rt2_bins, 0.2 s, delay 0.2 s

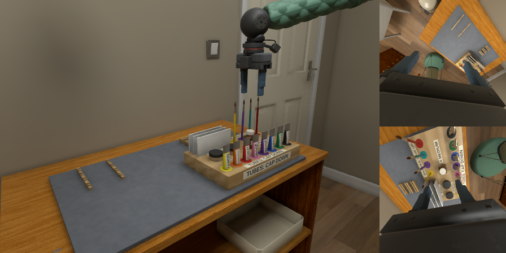R 512 -513 259, -1 -1 -100, -88 48 0, 60. L 840 -36 625, 0 0 -100, 0 -100 0, 110. Camera 327 302 403, 44 -84 -31, -89 -45 -3

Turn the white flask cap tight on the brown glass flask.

1 128 128 128 128 128 128 115 128 128 128 128 128 128 0
